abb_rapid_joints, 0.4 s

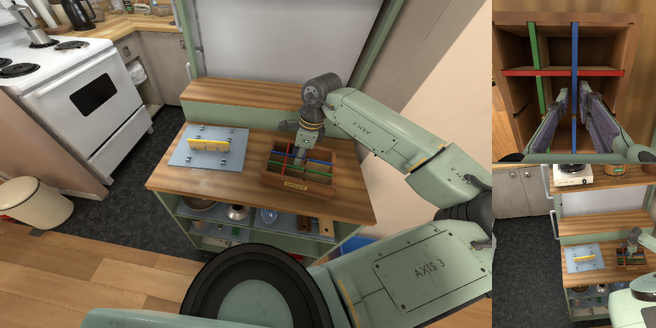R joints 73 98 -81 113 -80 94 -39, 659 -126 53, 1 0 -100, 98 -19 1, 18. Torso joints 619. Camera 232 8 514, 64 7 -77, 11 -99 0
MoveAbsJ [73.5,97.9,-81.2,112.7,-79.8,94.4,-38.9], vmax, fine, tool0;
g_MoveTo 18.0;
Set_torso [618.5];

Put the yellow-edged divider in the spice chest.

MoveAbsJ [73.4,99.3,-79.3,111.9,-77.8,95.7,-39.1], vmax, fine, tool0;
